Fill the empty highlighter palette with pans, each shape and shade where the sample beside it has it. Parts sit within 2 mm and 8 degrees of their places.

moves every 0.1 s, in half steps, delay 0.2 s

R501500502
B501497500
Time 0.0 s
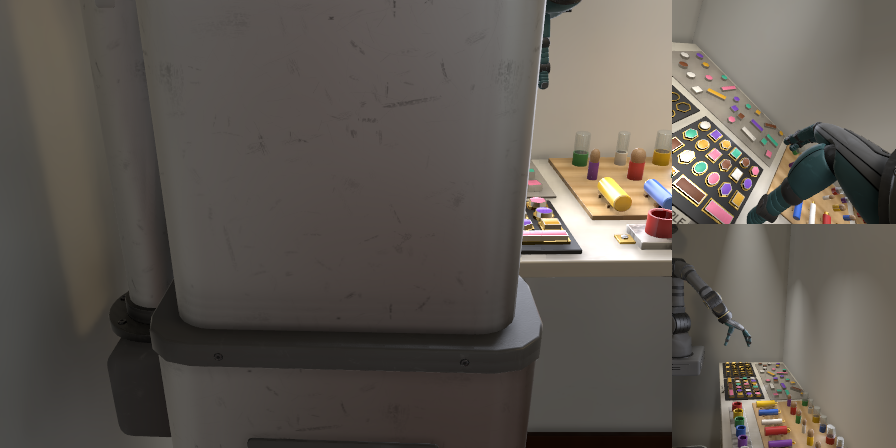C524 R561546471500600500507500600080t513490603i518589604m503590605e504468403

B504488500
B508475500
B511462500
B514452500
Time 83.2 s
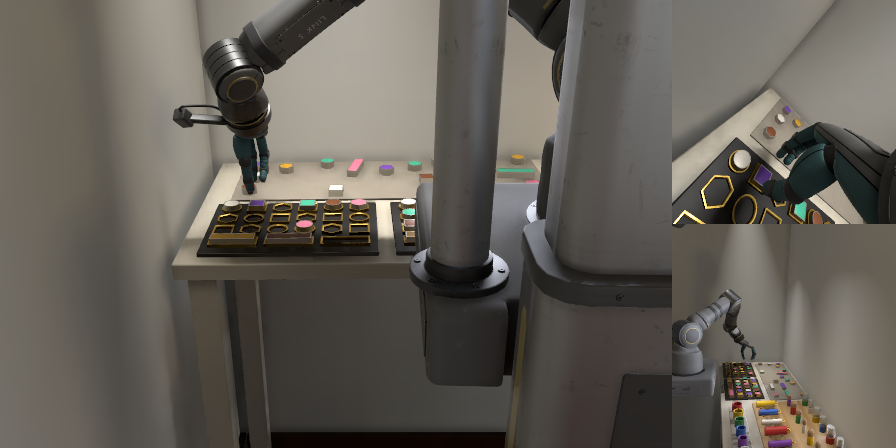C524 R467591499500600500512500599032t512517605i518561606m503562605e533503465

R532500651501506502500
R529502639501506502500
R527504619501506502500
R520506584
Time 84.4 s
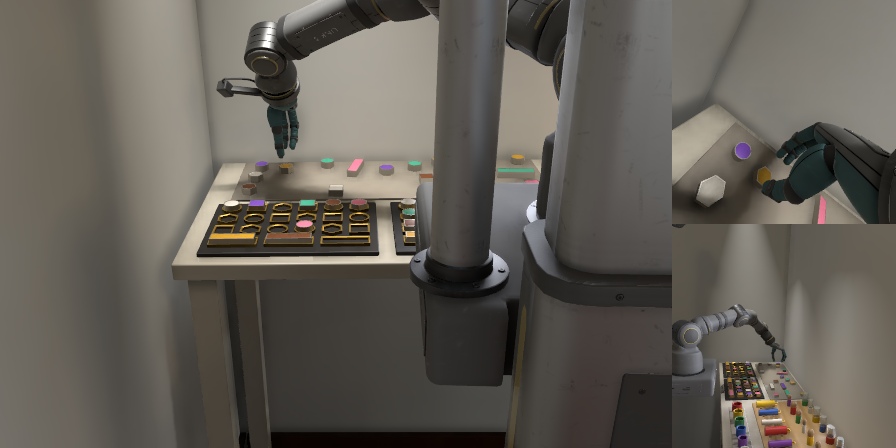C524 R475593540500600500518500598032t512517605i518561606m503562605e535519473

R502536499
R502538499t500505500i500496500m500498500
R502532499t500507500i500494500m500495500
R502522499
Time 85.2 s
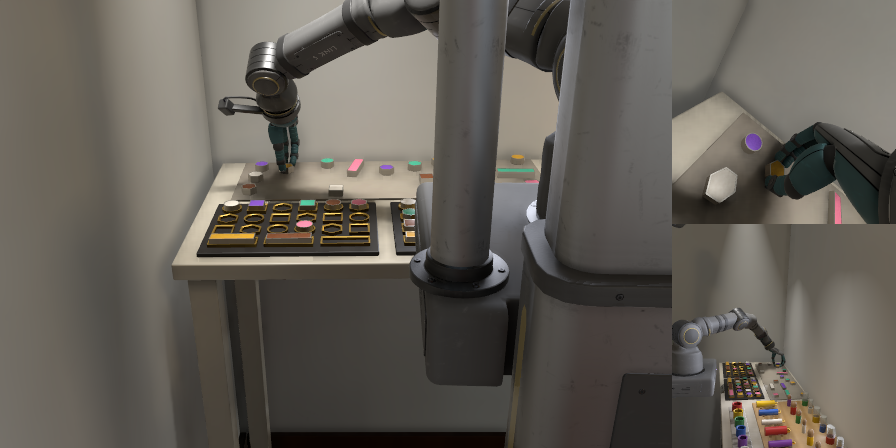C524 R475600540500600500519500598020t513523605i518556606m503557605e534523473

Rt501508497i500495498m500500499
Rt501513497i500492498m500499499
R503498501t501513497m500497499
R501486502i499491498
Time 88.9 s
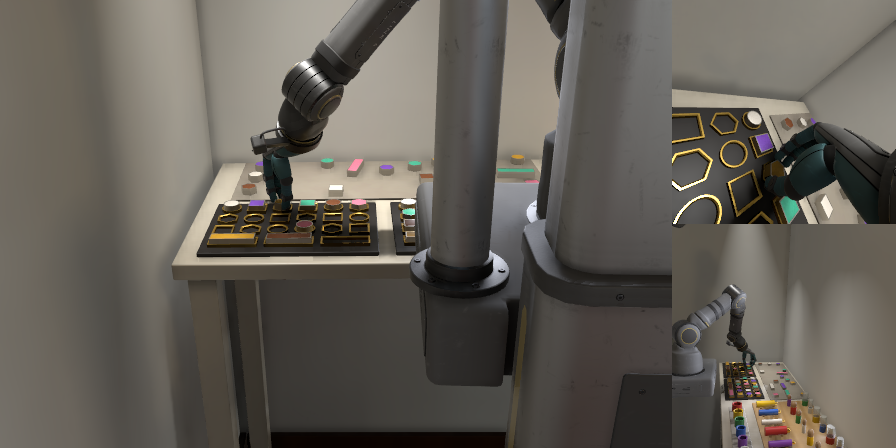C524 R476598496500600500456500590023t512522605i518557606m504558605e546496468

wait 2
R503490501i500500499
R504478502500502500500
R513464511500506500500t501500500
R525456522500510500500t501498500i500501500m500502500e526474489
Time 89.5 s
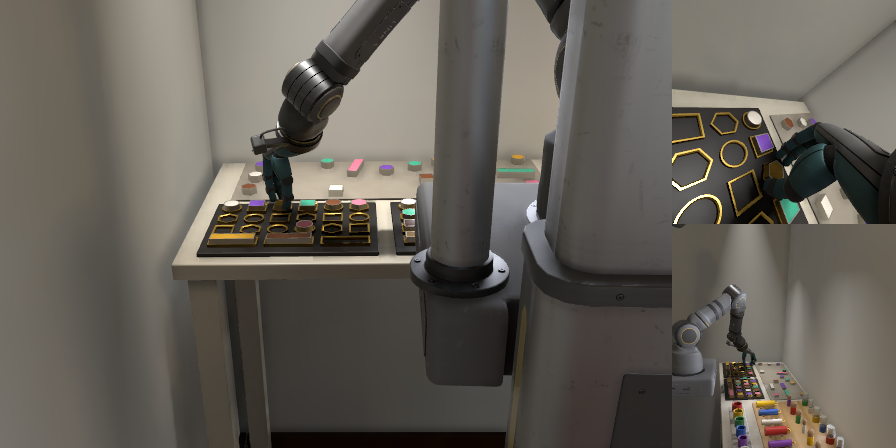C524 R476598496500600500456500590027t512520605i518560606m503560605e546496467

R551462546500520500500t501497500i500502500
R575472567500528500500
R594486584500536500500
R604494592500542500500
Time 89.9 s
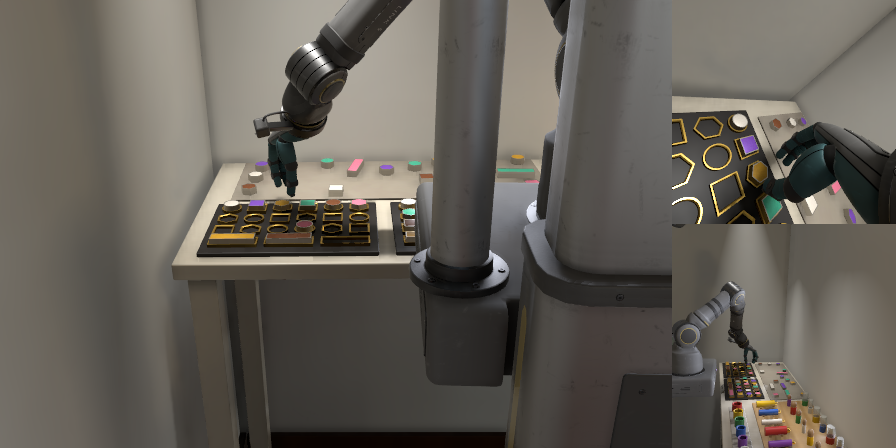C524 R479593499500600500460500592030t513518605i518560605m503561605e549493466

R609498596500544500500
R610498598500544500500
R611498599500544500500
R609498596500542500500
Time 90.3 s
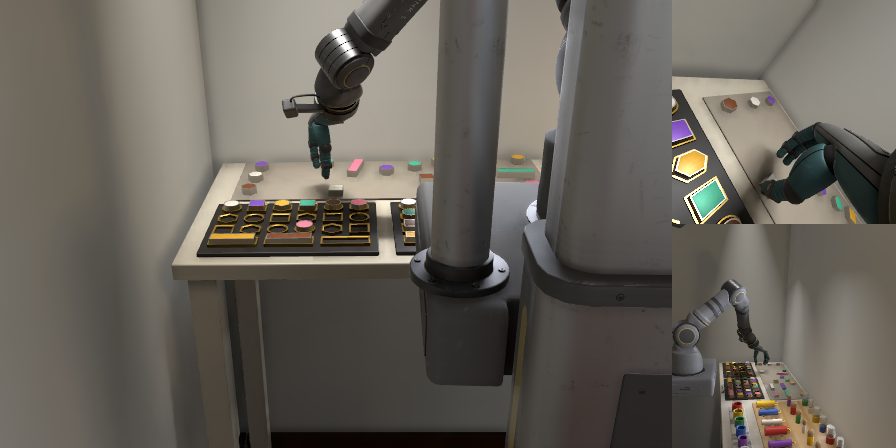C524 R494591513500600500480500598032t513517605i518562605m503562605e556491466

R600502589500540500500
R585504575502534499500
R562506554502524499500
R538506533502514499500
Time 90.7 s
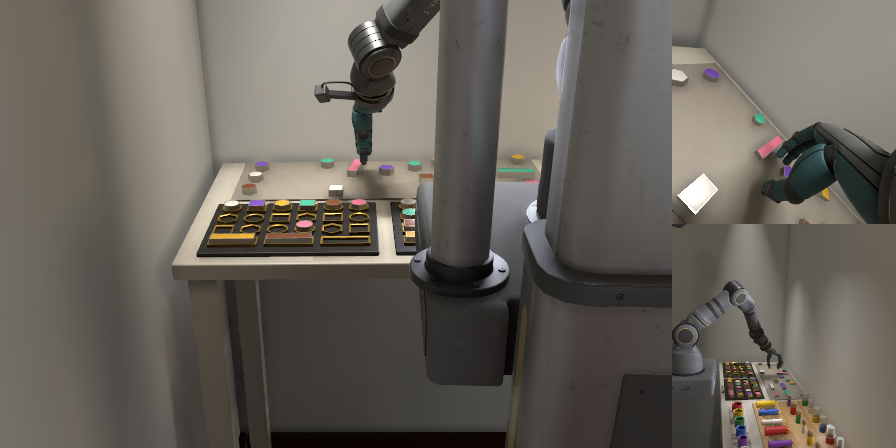C524 R511591528500600499503501600032t513517605i518562605m503562605e561492468

R520506518500508500500
R509506507
R504504502
hold
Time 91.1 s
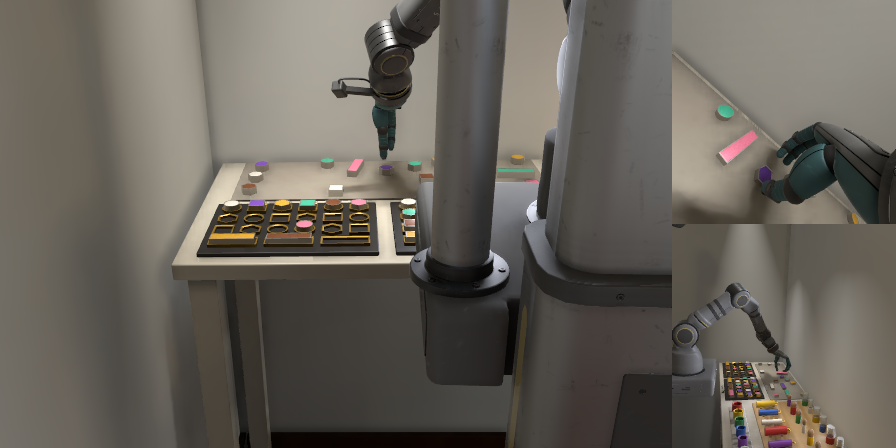C524 R518592535500600500514500599032t513517605i518562605m503562605e563494470

hold
hold
R500510500500498500500
R499522498
R500534500
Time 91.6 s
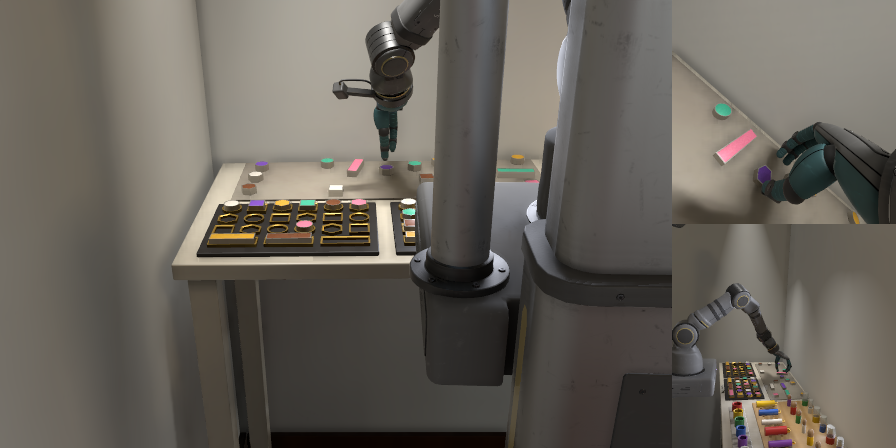C524 R519593535500600500515500599032t513517605i518562605m503562605e563494470

R502538499500498500500t500504500i500498500m500497500
R502532499t500507500i500496500m500495500e502522515
R502522499i500496500m500495500e502516511
R502512499t500506500i500496500m500495500
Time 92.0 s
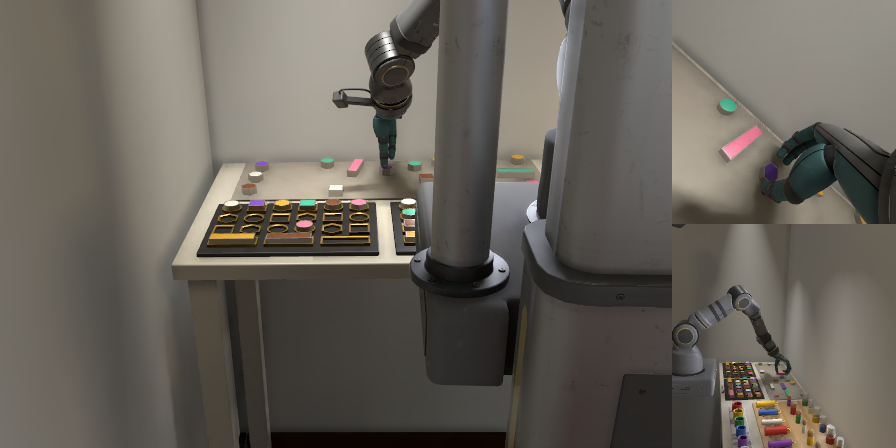C524 R519597535500600499514501599032t513517605i518562605m503561605e562497472

Rt500505500i500496500m500495500
Rt499500500i500496501m500499500
Rt500502499i499500500m500499499
Rt500506498i500498499m500498499
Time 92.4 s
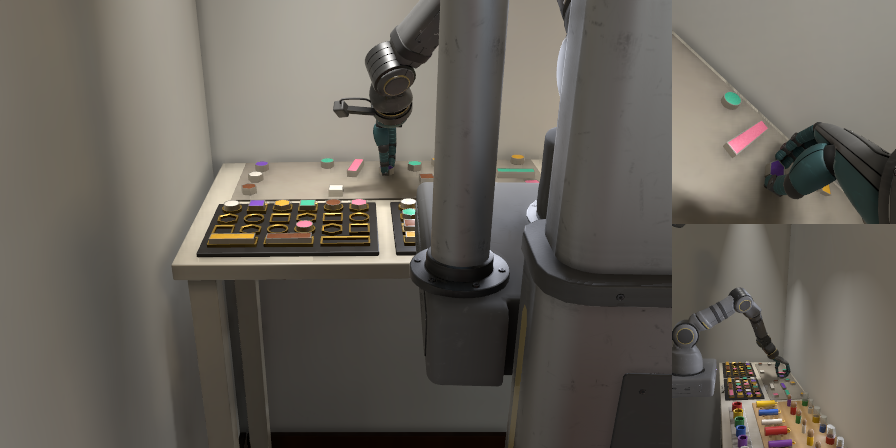C524 R519600535500600500513500599020t513523605i518557605m503556606e562499473

Rt501511497i500496498m500496499
R501498502t501513497i500494498m500496499
R501488502
R499474498t500511497m500496498
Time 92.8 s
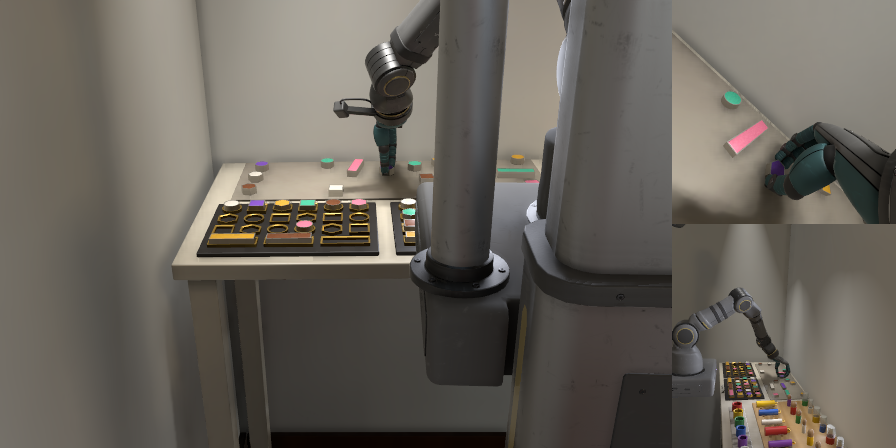C524 R519600535500600500513500599019t513524604i518556605m503556605e562499473

R496460486500496500500t500509498
R490450471501490502500t500507498i500496499m500496499
R479456441501480502500
R468468415500470500500
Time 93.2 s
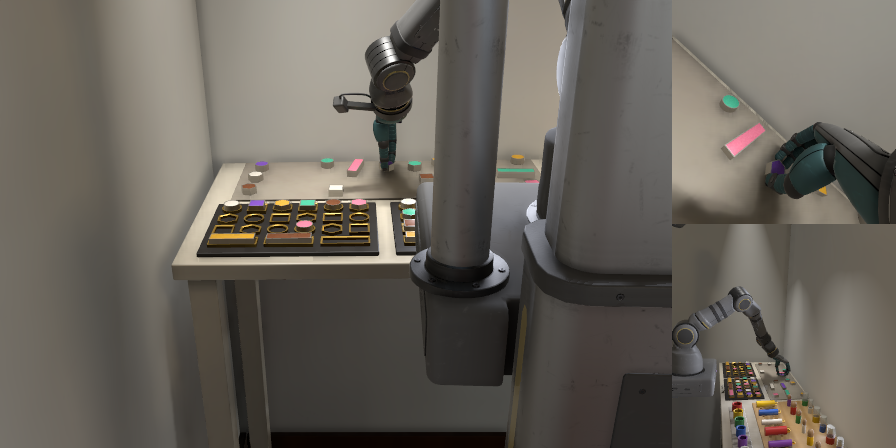C524 R518597535500600500513500599018t513525605i518556605m503555605e562497472

R459484392500464500500
R453492382500460500500
R451498375500458500500
R449500372498456501500e494470466
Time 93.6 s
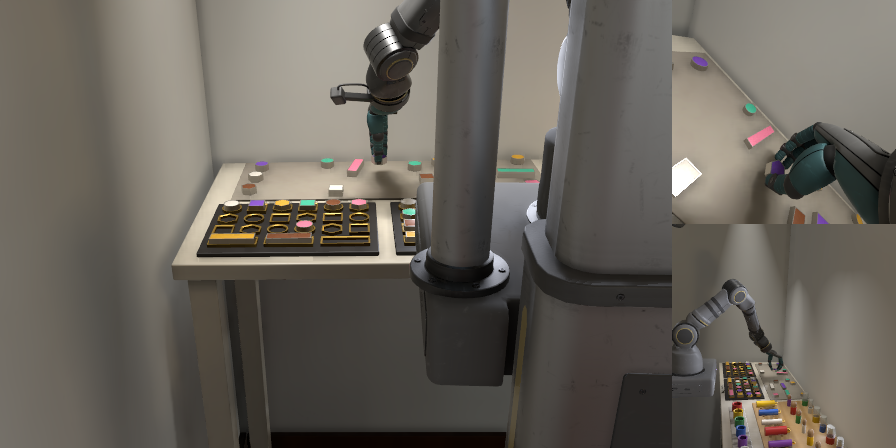C524 R514591524500600500500500600018t513525605i518556605m503555606e563489466

R451500371497456499500e493476469
R452500373498456501500e491480473
R452500373500458500500e487482475
R452500377500458500500e485486479
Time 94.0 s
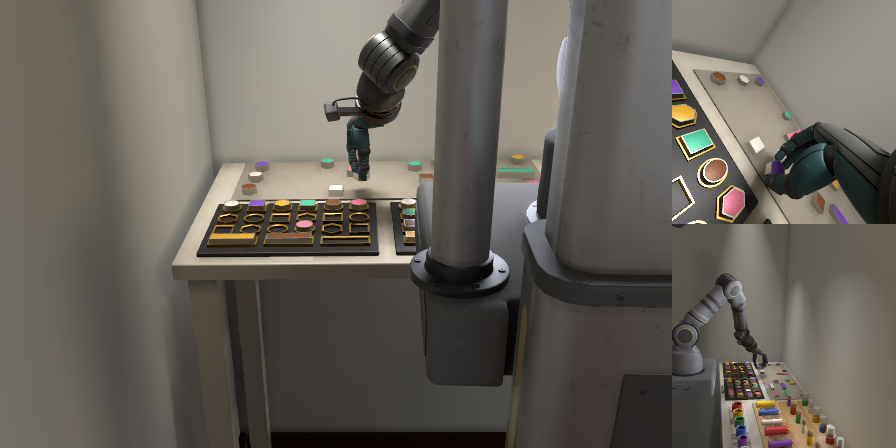C524 R506591504500600500477500597018t513525605i518556605m503555606e561484460

R458502390500462500500t499507498
R465506409498468501500
R477512439498480501500
R487516463498488501500
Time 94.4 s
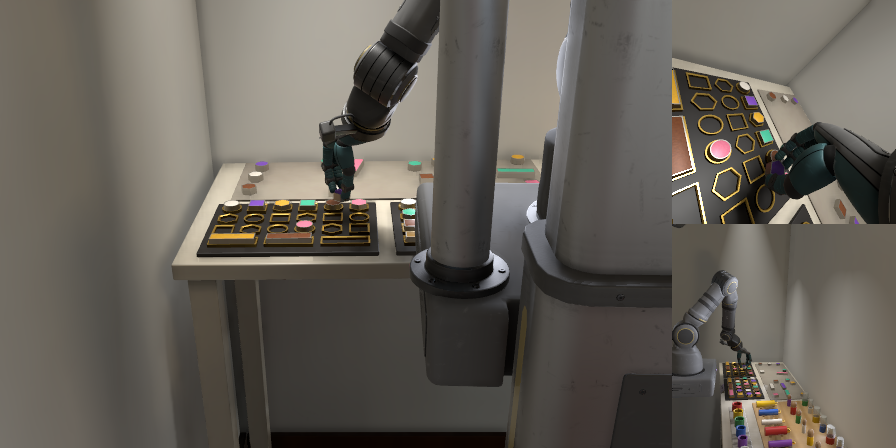C524 R498591484500600501455499589018t513524605i518556605m503555606e559481456

R495516484
R499514494
R502510499
hold
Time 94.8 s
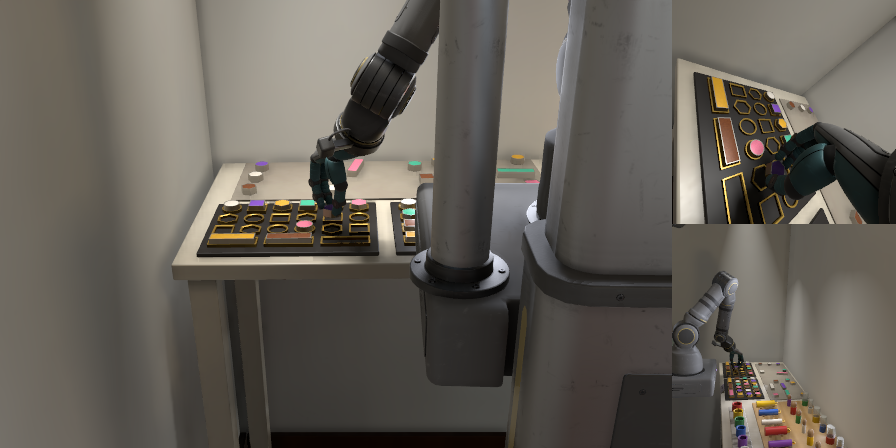C524 R495594476500600500447500585019t513524604i518556605m503555606e557483457

hold
hold
R501500502
hold
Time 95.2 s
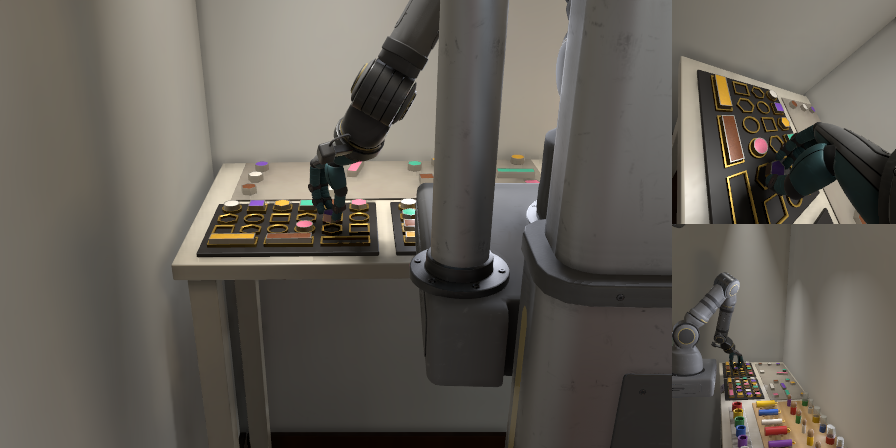C524 R495595476500600500447500585019t513524604i518556605m503555606e557484459

hold
R502506499500496500500
R502512499500494500500
R502516499
R502518499t500506499i499497500m501497499
R503514501t500502500i500499500m500499500
R503510501t500499500i500501500m500501500
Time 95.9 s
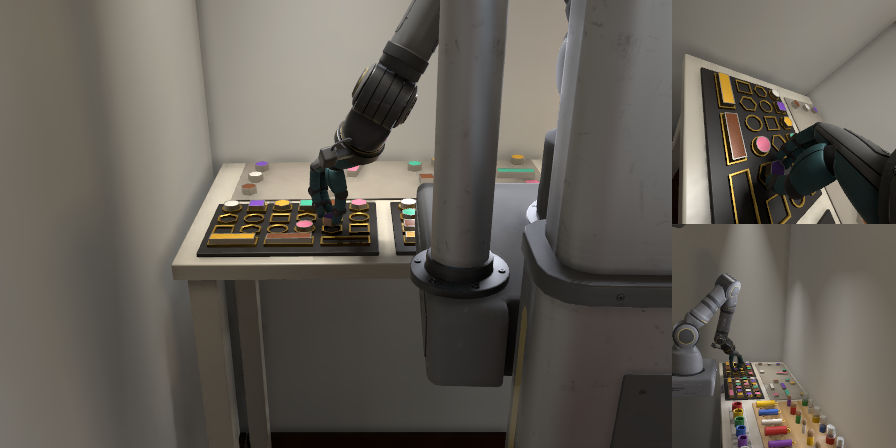C524 R495597476500600500445500584019t513524604i518556605m503555606e557485460

Rt500499500
Rt500498500i500502500m500502500
Rt500498500i500503500m500503500
Rt500498500
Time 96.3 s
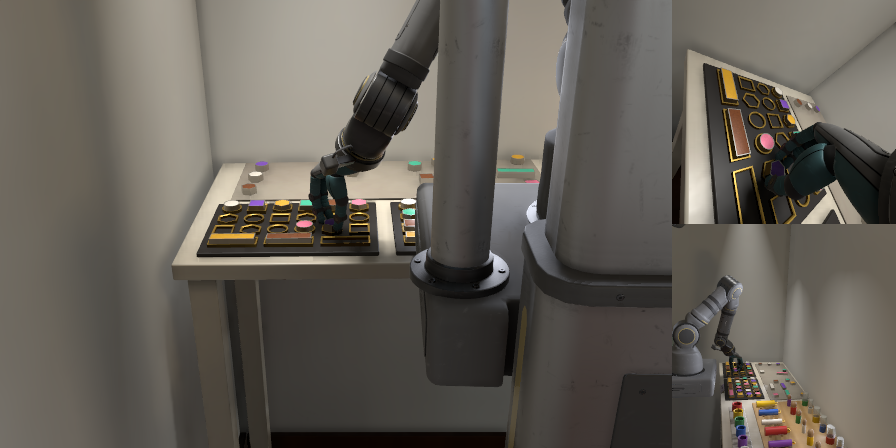C524 R496599476500600500445500583021t513523605i518557605m503556606e556487462

Rt500497500i500501500
Ri500499500
R500498500i500499500
R500490500m500500499
R504478502
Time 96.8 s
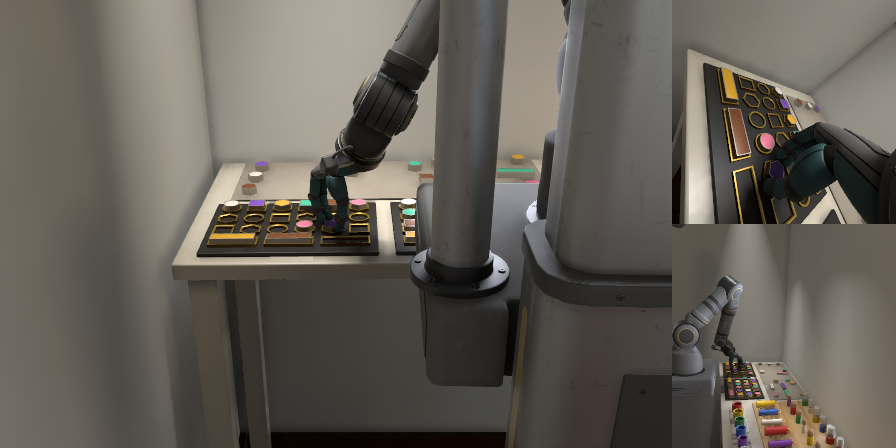C524 R496599476500600500445500583027t512520605i518559605m503559606e556487462

R513464511500502500500
R529456522500504500500t500498500i500503500m500502500
R555462542500508500500m500503500
R582474558500512500500e550468463
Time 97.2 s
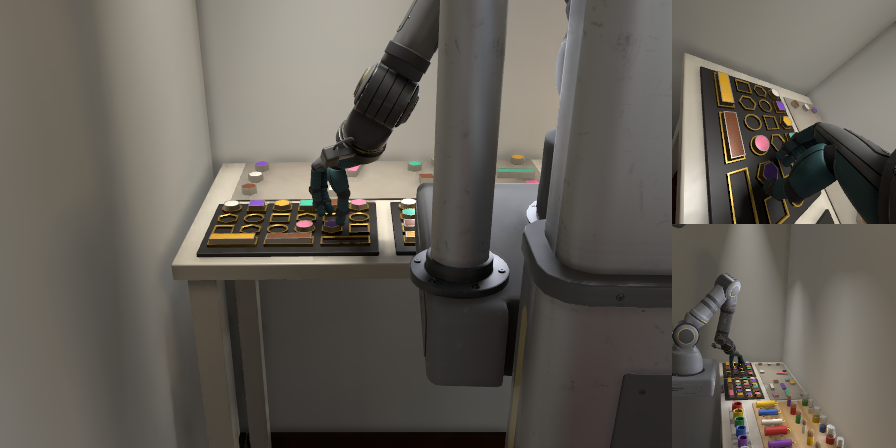C524 R496595477500600500445500584027t512519605i518559605m503559605e557484460

R602486574500516500500e556478473
R615494580500518500500e559486481
R623496581500518500500e558490484
R625498577499520498500e557494487
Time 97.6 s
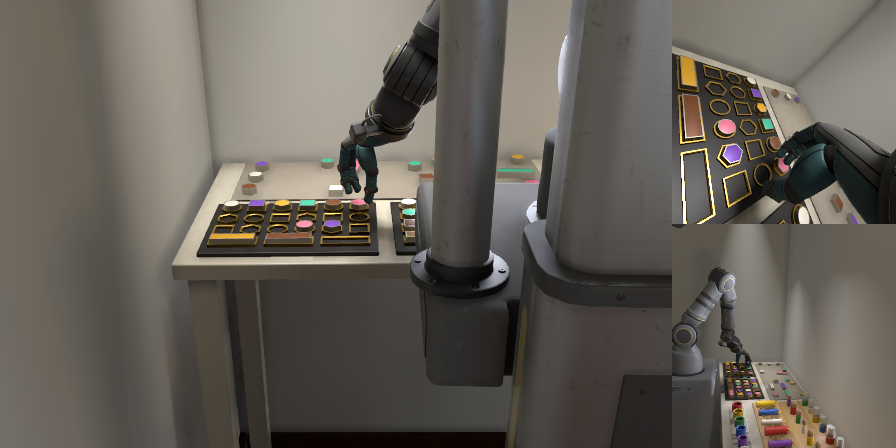C524 R508591486499600500451500587032t512517605i518562605m503562605e564479453

R628498570499520498500e557496487
R628500566501520497500e557500487
R631500559502518499500e558502484
R632500554502518499500e560504483
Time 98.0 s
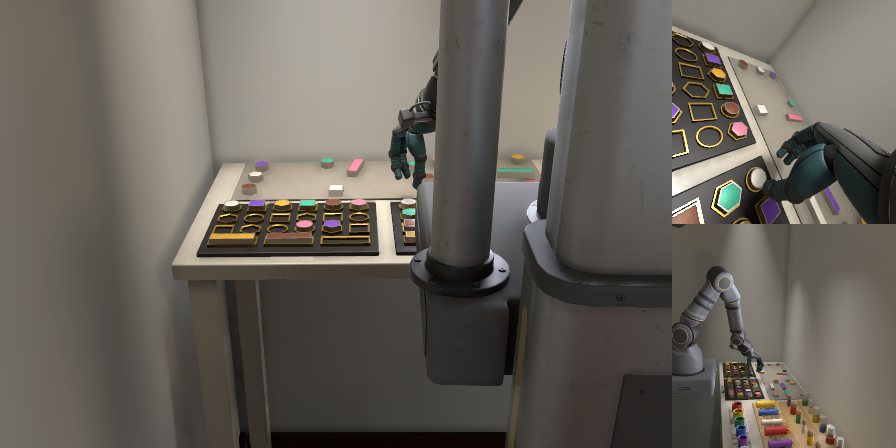C524 R527591498500600500460500592032t512517605i518562605m503562605e573477451

R634500548500520500500e560506480
R636500545500520500500e560508480
R637500539500520500500e559510479
R636500533500518500500e558512477
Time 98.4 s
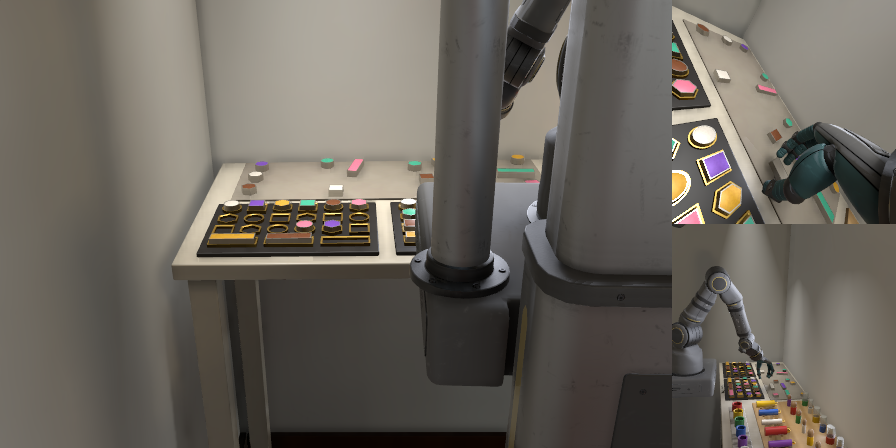C524 R548591507500600500469500595032t512517605i518562605m503562605e583478449

R626502527499518498500e553512480
R608504522499516498500e546514484
R578506514e534512491
R549508508e524510497
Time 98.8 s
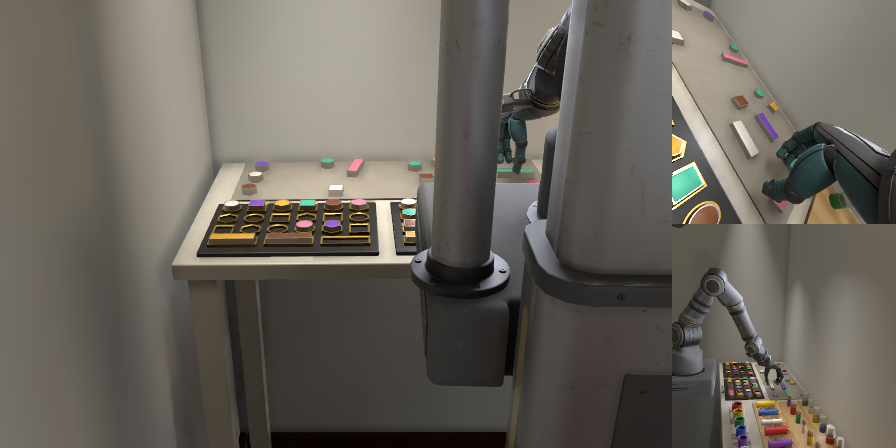C524 R568591512500600500479500598032t512517605i518562605m503562605e592480445

R525508506e513508502
R511506503502502499500e507506503
hold
hold
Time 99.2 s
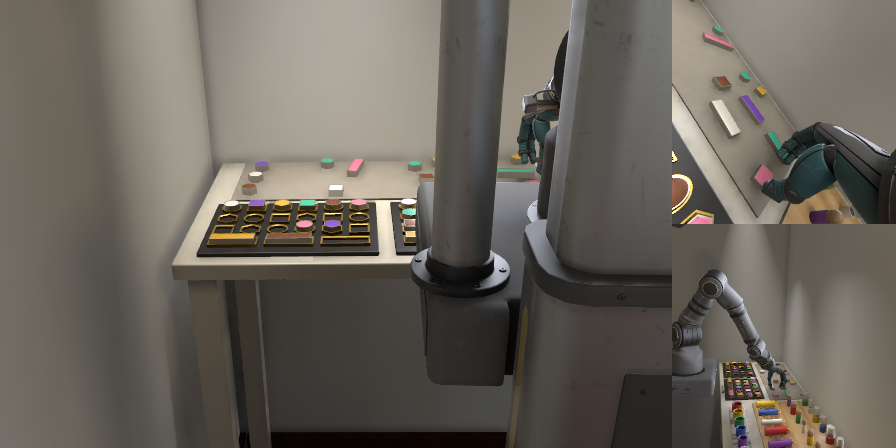C524 R576592514500600500482500598032t512517605i518562605m503562605e597482444

R500500500
hold
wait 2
R500512500
R498524501
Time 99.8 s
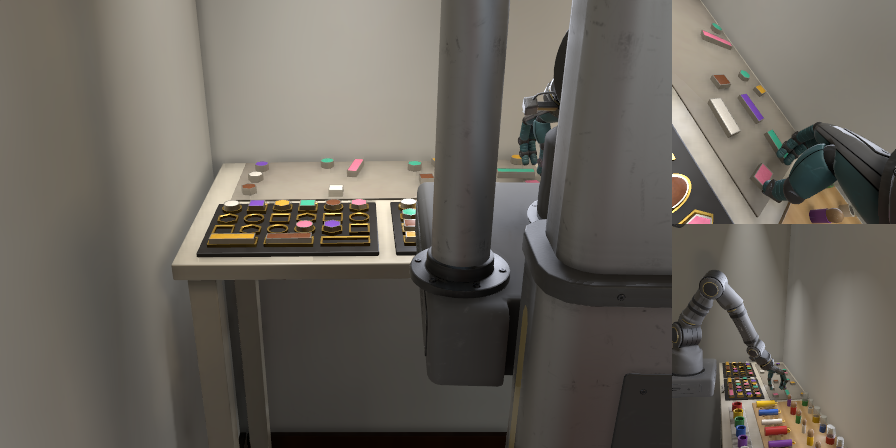C524 R577593514501600500483500599032t512517605i518562605m503562605e597482445

R498536501
R498538501t500504500i500498500m500498500
R500532500t500506500i500495500m500495500
R500522500t500506500
